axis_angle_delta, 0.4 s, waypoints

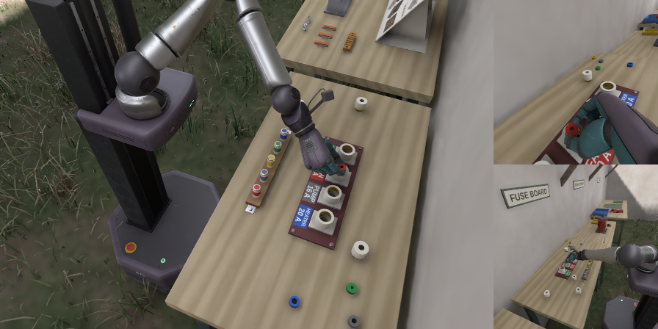R 634 39 59, 65 26 -71, 35 -94 -2, 9, tips 16 29 125, 15 64 125, 7 44 68, -10 41 60, -21 40 55. Base. Camera 618 -614 848, -23 57 -79, 93 37 0

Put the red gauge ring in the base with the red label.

position: -0.1 0.0 0.1; gripper: 0.0; thumb: 0.1 0.5 -0.1; index: 0.0 -0.4 -0.1; middle: 0.0 0.0 0.1; ring: 0.1 0.0 0.1; little: 0.0 0.0 0.0
